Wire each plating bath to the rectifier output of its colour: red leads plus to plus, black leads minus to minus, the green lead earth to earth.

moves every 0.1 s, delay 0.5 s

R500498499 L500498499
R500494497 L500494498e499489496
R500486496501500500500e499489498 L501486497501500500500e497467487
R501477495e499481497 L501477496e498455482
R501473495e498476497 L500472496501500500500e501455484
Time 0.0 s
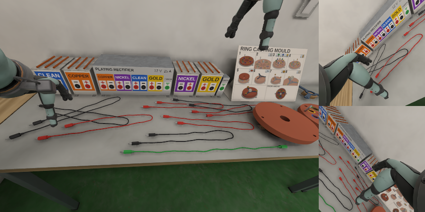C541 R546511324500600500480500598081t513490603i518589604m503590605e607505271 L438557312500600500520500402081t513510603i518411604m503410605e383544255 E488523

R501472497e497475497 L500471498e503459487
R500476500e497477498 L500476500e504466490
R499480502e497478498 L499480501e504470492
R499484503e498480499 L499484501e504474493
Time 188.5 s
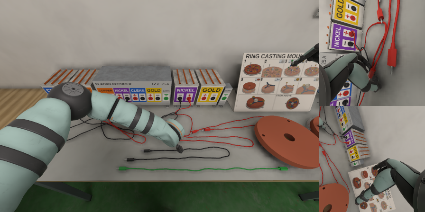C546 R601540323527596511464500593061t513489603i513589604m505537563e628522235 L505626336459588523452501412015t514480590i514442591m506463562e446549305 E500534

Lt501498500
hold
Lt501498500
hold
Lt501498500
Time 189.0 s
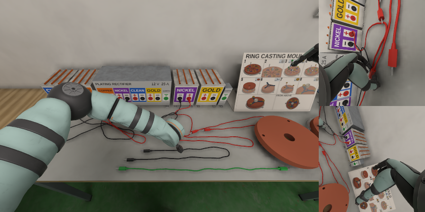C546 R601540323527596511464500593061t513489603i513589604m505537563e628522234 L505626336459588523452501412010t514476591i514443591m506463562e446549305 E500534

hold
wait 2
Lt501501501
Lt501498499i501505499
Lt502492496i502510496m500500497
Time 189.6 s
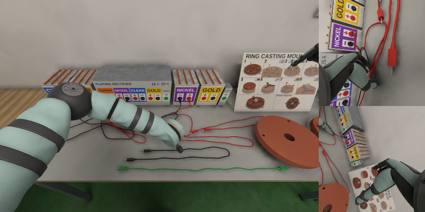C546 R601540323527596511464500593061t513489603i513589604m505537563e628522235 L505626336459588523452501412008t514473590i514442591m506463562e446549305 E500534

Lt502488493i503514494
Lt502489494i502512495
L499499498t501490496m500500497
hold
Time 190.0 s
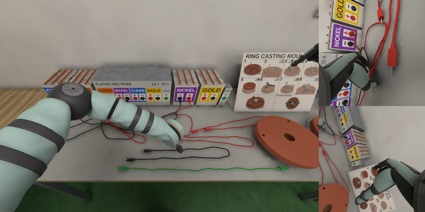C546 R601540323527596511464500593061t513489603i513589604m505537563e628522235 L505626336459588523452501412007t514472590i514442591m506463562e446549305 E500534

Lt502490496i502510496m500500497
Li502511496m500500497
Lt502490495
Lt501489495i502512495m500500498
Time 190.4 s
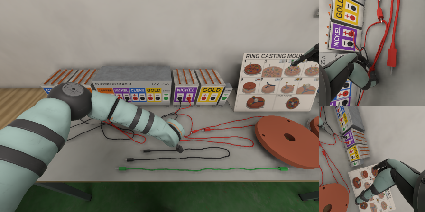C546 R601540323527596511464500593061t513489603i513589604m505537563e628522234 L505626336459588523452500412000t515468587i516448589m506463559e446549304 E500534

hold
hold
L499488499t503483489i503518489m500499499
L497477499499501500500t504479485i504522485
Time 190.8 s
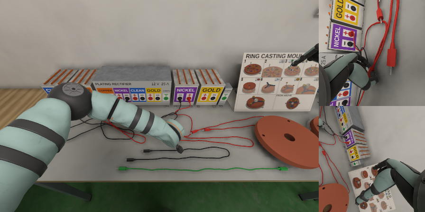C546 R601540323527596511464500593061t513489603i513589604m505537563e628522234 L505626336459588523452500412000t515467588i515448590m506463555e446549305 E500534

L490471502499507501500t504479486i504521486
L481471506498514501500t503483489i503518489m500499499
L473478510496520502500t503487493i503514493m500499498e456481496
L466487513495525503500t503488493i503513493m500500499e450485492
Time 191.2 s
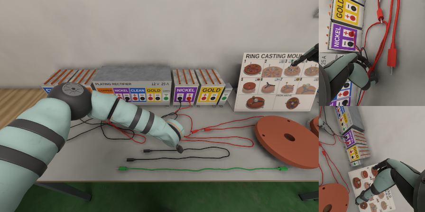C546 R601540323527596511464500593061t513489603i513589604m505537563e628522234 L505626336459588523452500412000t514467588i516448590m506463554e446549305 E500534

L464492514495527503500t503485491i503515491
L463494514496528503500t503483489i504518488
L463497513496528504500t504481487i505520486
L464499513496528505500t504479485i505522484
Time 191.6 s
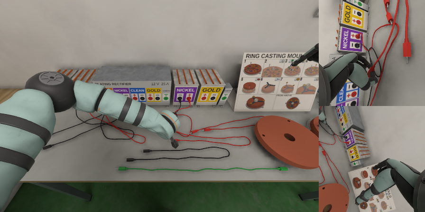C546 R601540323527596511464500593061t513489603i513589604m505537563e627522234 L499614338462588527439497421000t514467588i515449590m506462553e432539304 E500534

L465500513497528505500t504478484i505522483
L468500513498526504500m500500501
L475500511499520504500t505478484
L482500507500514503500t505480486i505520485
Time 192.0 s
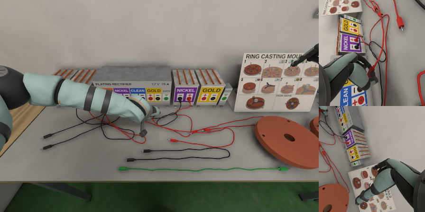C546 R602540323527596511464500593061t513489603i513589604m505537563e628522234 L486611344469589534415490448000t514467588i515449591m506462552e416536300 E500534

L490500502500508501500t504481487e495507499
Lt503484490i503517489m500500499e501501501
Lt502488493i503514492m500500498
Lt502491495i502511494
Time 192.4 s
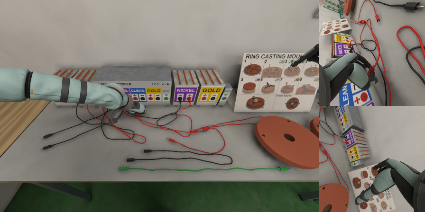C546 R602540323527596511464500593061t513489603i513589604m505537563e628522234 L471612351478589541402482487000t514467588i515449591m506462552e407530295 E500534

L500499498m499500500
hold
hold
L499500509498499500500
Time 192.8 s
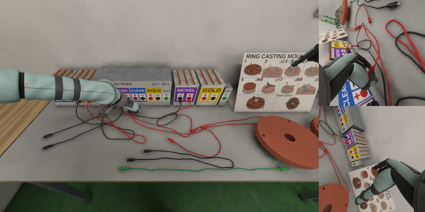C546 R602540323527596511464500593061t513489603i513589604m505537563e628522234 L466612353482588543402480500000t514467588i515449591m506462553e404532294 E500534

L498502519496499500500
L497503523494499500500t502488495i503512493m501500501
L497502524494498500500t502486493i503514491
L498501519496498500500t502484491i501517489
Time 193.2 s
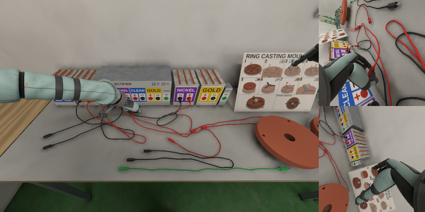C546 R602540323527596511464500593061t513489603i513589604m505537563e628522234 L466612353482588543402480500000t514468588i515449591m505462552e404532294 E500534

L499500513498499500500t504482489i498518487
L499499509t505483489
L499498507t505487493i502515490m500500499
L499498507t505491496i502512493
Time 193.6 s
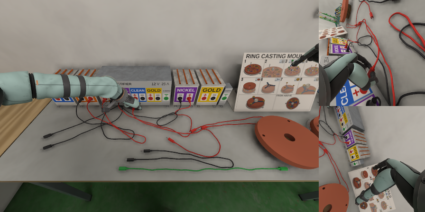C546 R602540323527596511464500593061t513489603i513589604m505537563e628522234 L466614360481591538402479500000t515468588i517449591m505462552e407538296 E500534

L499499507i502511493
L499499507t503491496
L500498506
L499498503
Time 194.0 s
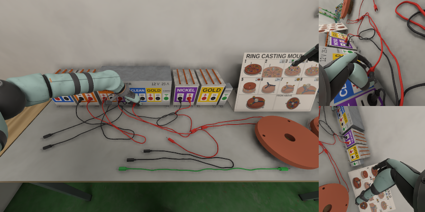C546 R602540323527596511464500593061t513489603i513589604m505537563e628522234 L465614367480592533402479500000t512466588i516449591m506462553e412543299 E500534

Lt503488494i500514492m500500501
Lt503485492i500516490
Lt504483490i502518488
Lt504481487i503520486
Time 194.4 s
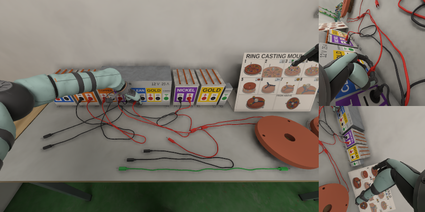C546 R602540323527596511464500593061t513489603i513589604m505537563e628522234 L465615371480592533402479500000t514467589i519449591m506462552e414545300 E500534

Lt505479486i504522484
Lt505478485i505522483
L498498501t504480487i504521485
L498498498t504482489i504519487
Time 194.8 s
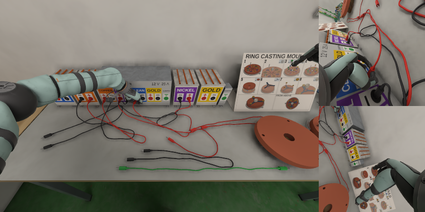C546 R602540323527596511464500593061t513489603i513589604m505537563e628522235 L466615371480592533402479500000t515467589i516449591m506462552e415546301 E500534

L498498494t504484491i504517489
L499498492t503485492i503516490
L499498491t503488494i503514492
L499498493t502492497i502510495m500500499
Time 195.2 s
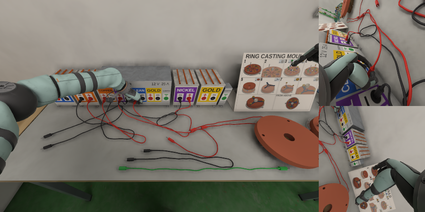C546 R602540323527596511464500593061t513489603i513589604m505537563e628522235 L466615371480592533402479500000t514467588i516449590m506462553e415546301 E500534

L499498496t501496499i501506497
hold
hold
hold
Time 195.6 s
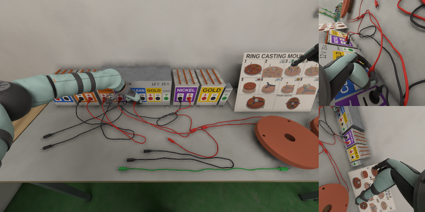C546 R602540323527596510464500593061t513489603i513589604m505537563e628522234 L465615369480592533402479500000t515467589i515449590m506462553e413544299 E500534

L499498501501502500500
L499498503502503500500
L500498504502503500500i501506497m500500501
L500498506502502500500e507503503
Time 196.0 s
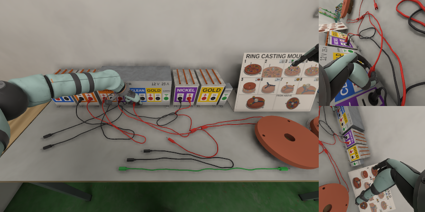C546 R602540323527596511464500593061t513489603i513589604m505537563e628522234 L465614368480592533402479500000t515468590i515449591m506462552e412544299 E500534

L499498506
L499498505
hold
L499498501t500494497
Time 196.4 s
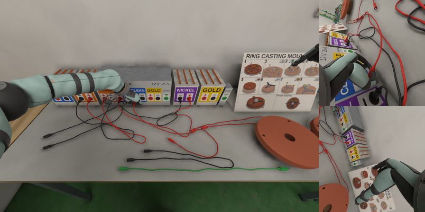C546 R602540323527596511464500593061t513489603i513589604m505537563e628522234 L465615369481592535402479502001t515468590i515449591m506462552e412544299 E500534

Lt500492496i502508496
Lt500491495i502509495
Lt500487493i502513493
L500499502t502480486i504520486m500501501
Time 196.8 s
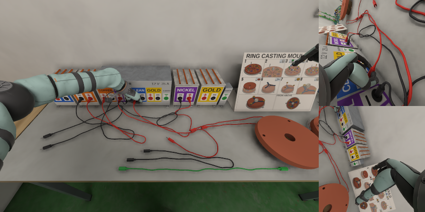C546 R602540323527596511464500593061t513489603i513589604m505537563e628522234 L465614371481591537402479503001t516468590i515449591m506462553e414545300 E500534

L500498504t504474480i505525479
L500499505
L500500505m500500499
L499499506
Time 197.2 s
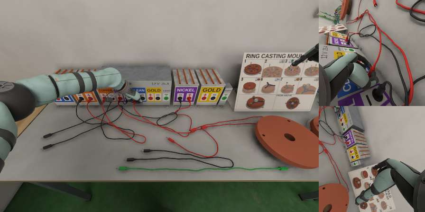C546 R602540323527596511464500593061t513489603i513589604m505537563e628522234 L466614372482591537402479503000t516468589i516449591m506462553e414545300 E500534

L499499508
L499499509
L499499509
L499499509
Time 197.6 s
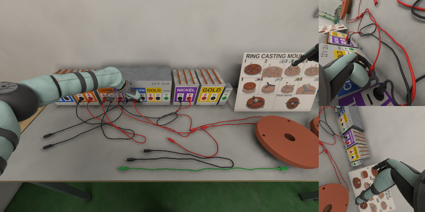C546 R602540323527596511464500593061t513489603i513589604m505537563e628522234 L466614373482591537402479503000t516466588i515449590m506463554e416546301 E500534

hold
hold
L499499505
Lt500481487i505520487
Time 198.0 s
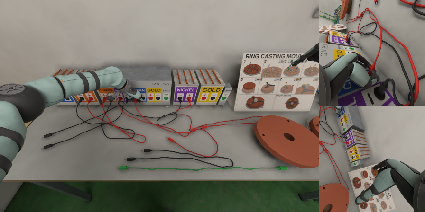C545 R602540323527596511464500593061t513489603i513589604m505537563e628522236 L466615375482591537402479504000t519466588i515449590m506463553e418548303 E500534

L499499501t499493496i501508496
L499499498t500501500i500501500
L499500498t500501500i500499500
Lt500501500i500499500
hold
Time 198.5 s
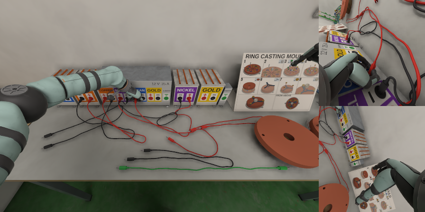C545 R602540324527596511464500593061t513489603i513589604m505537563e628522236 L466615376482591537402479504000t520466588i515449590m506463553e419549303 E500534

L499498497
L500498494501500500500
L500498491502499500500
L500497489502499500500t500499499
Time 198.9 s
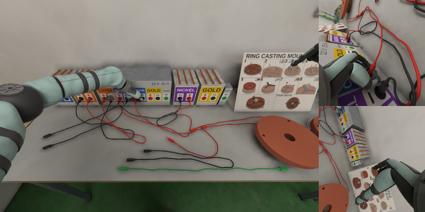C546 R602540323527596510464500593061t513489603i513589604m505537563e628522234 L466615375482591537402479503001t520469588i515448591m506463553e417548301 E500534

L500497488502500499500t500498499i500501499
L500497489502499499500
L501497490502499500500e497492498
L500498493t499502500m500500502e499495499
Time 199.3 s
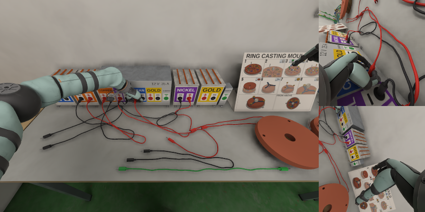C546 R602540323527596511464500593061t513489603i513589604m505537563e628522234 L466615373481591538402479503002t520469588i515447591m506463553e416547301 E500534

Lt497504502i500500501m500500505e502499501
Lt496505502i500499501m500500506
Lt496504502i500499501m500500505
Lt497499502i500501501m499501506
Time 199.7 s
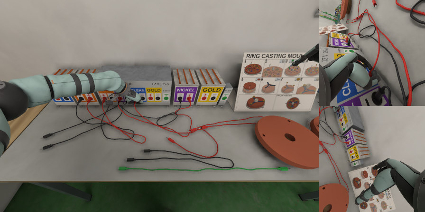C546 R602540323527596511464500593061t513489603i513589604m505537563e628522234 L466614369481590540402479501000t520468588i515448590m506463553e412544299 E500534

Lt498496501i500504501
Lt499495501
Lt500496500i501505500
Lt500497500i501505500
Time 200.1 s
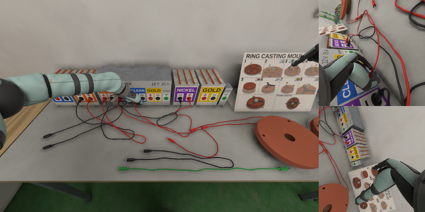C546 R602540323527596511464500593061t513489603i513589604m505537563e628522234 L466614368481589541402479500004t517472589i515447591m506463558e411542299 E500534

Lt500497500i500501500
Lt501495497i501506496m500499499
Lt503483488i504518487m500500498
Lt505475478i506525477m500500497
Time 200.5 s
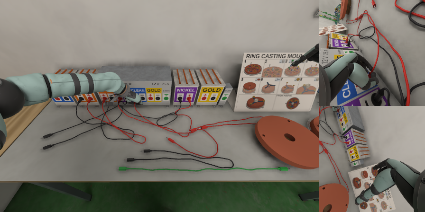C546 R602540323527596511464500593061t513489603i513589604m505537563e628522234 L467614368481589541402479500000t515469591i515450592m505464562e411542299 E500534

Lt506474476i507526475
Lt505474478i506525477m500500497
Lt505476481i506523481
Lt504479485i505521485m500500497
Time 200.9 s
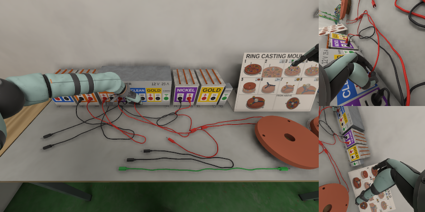C546 R602540323527596511464500593061t513489603i513589604m505537563e628522234 L466614368481589541402479500000t515467590i516452592m505464562e411542299 E500534

Lt503483488i504518488
Lt502486491i503515490m500500497
Lt502488493i503513492
L499498499m500500498
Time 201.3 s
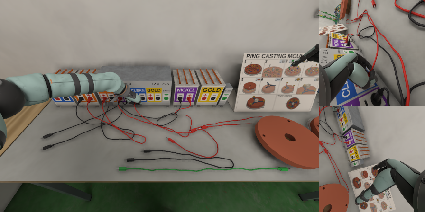C546 R602540323527596511464500593061t513489603i513589604m505537563e628522234 L466614368481589541402479500000t515465588i516454590m505464559e411542299 E500534

L498498501
L498498502m500499498
L498499503t502485491i503515491
L498499505t503483488i504517488
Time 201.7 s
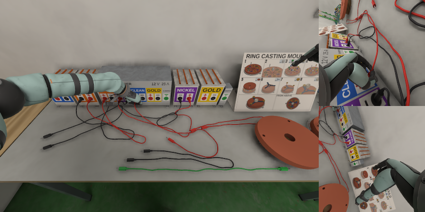C546 R602540323527596511464500593061t513489603i513589604m505537563e628522234 L466614368481589541402479500000t515466589i516454591m505464555e411542299 E500534

L498499507t503480486i504519486m500499500
L498500508t504478484i505521484
L498500508t504476482i505522482
L498499509t505474480i506524480
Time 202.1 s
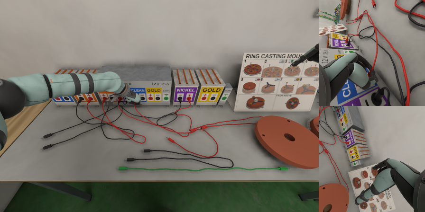C546 R602540323527596511464500593061t513489603i513589604m505537563e628522234 L466614369481589541402479501000t515466589i516454591m505463553e412542299 E500534

L499499509
Lt505476479i506522479
Lt505474476i506523476
hold
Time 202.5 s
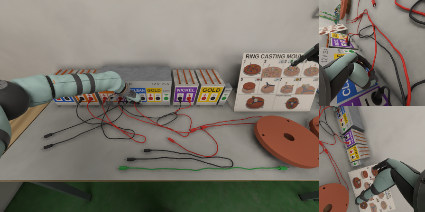C545 R602540323527596511464500593061t513489603i513589604m505537563e628522236 L466615371481589541402479501000t516465587i516456589m505462553e413544301 E500534

hold
L501497501
L501497498t502481484i504517484m500500502
Lt500498496i501502496m500501503
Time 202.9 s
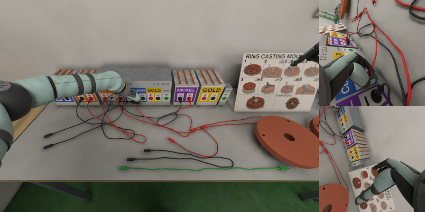C546 R602540323527596511464500593061t513489603i513589604m505537563e628522235 L466615372481589541402479501000t516463589i516458590m505462553e413545300 E500534

Lt498511502i498490501m500501508
Lt498512502i498487501m500501505
Li498488501m500500505
Lt499507500i498492500m500500503
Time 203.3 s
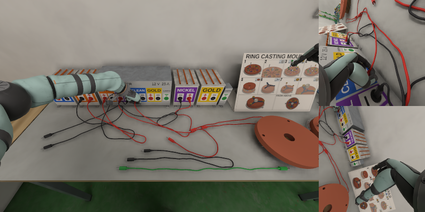C546 R602540323527596510464500593061t513489603i513589604m505537563e628522235 L466615371481589541402479501000t516463589i516458591m505462553e413544300 E500534

Lt500502500i499498500m500500502
Li500501500m500500501
hold
Li500502500
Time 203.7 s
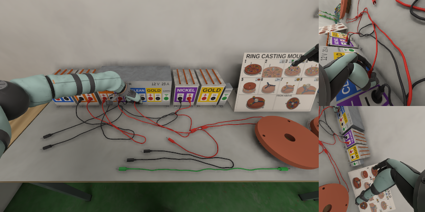C546 R602540323527596511464500593061t513489603i513589604m505537563e628522234 L466615371481589541402479500004t515472591i515448591m505463560e412544299 E500534

L499498498
hold
hold
L501489493
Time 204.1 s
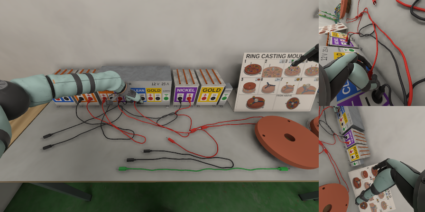C546 R602540323527596511464500593061t513489603i513589604m505537563e628522234 L466615371481589541402479500009t514476591i514444592m505463562e412544299 E500534

L504479486
L510475477501497499500
L516476470501493498500
L524482467501487498500e514457496
Re500500502 L531490466501482497500e532452498
